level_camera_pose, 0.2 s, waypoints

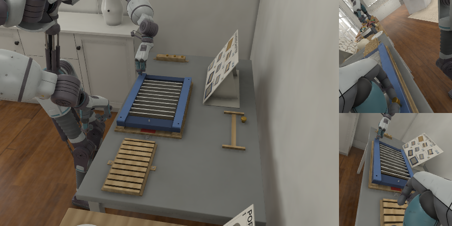R -271 745 934, 0 100 0, 61 0 79, 29, tips 24 24 134, 24 93 136, 9 55 93. L -152 865 1569, 1 100 -4, 18 4 98, 1, tips 25 -42 133, 27 -71 135, 9 -56 78. Base. Camera 1736, 0 59 81, 100 0 0
R432686483500600500561500579029t500500500i500500500m500500500 L462716642501600496518504598001t500500500i500500500m500500500 B500500500

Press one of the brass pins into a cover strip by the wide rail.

R432686483500600500561500579030i500501500m500500499 L462716642501600496518504598000t501495498i501505498
